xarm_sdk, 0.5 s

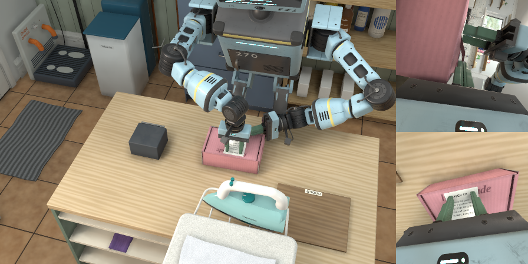R 555 -1 88, 0 0 -100, 3 -100 0, 40. L 466 29 92, 53 -84 -7, 4 -6 100, 0. Base. Camera 1638 224 1363, -65 -22 -73, -28 96 -4
right.set_servo_cartesian([554.5, -1.4, 87.8, 180.0, -0.2, 1.8])
right.set_gripper_position(309)
left.set_servo_cartesian([465.6, 29.1, 92.5, 93.9, 0.3, 32.2])
left.set_gripper_position(0)
base.move(0.0, 0.0, 0.0)

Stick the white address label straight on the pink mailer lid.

right.set_servo_cartesian([555.2, -2.2, 83.8, 179.9, -0.1, 1.8])
left.set_servo_cartesian([465.1, 28.7, 96.4, 93.9, 0.3, 32.1])
left.set_gripper_position(108)
